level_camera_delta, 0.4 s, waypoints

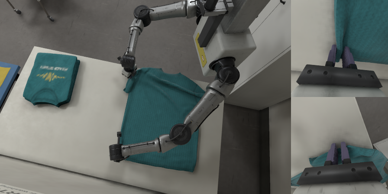R -67 1121 558, 1 100 0, 60 0 80, 13. L -110 1123 46, 0 100 0, 98 0 -18, 20. Base. Camera 1138, 3 94 34, 100 -3 0

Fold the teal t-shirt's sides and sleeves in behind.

R500504500500501500495 L501502500500500500490
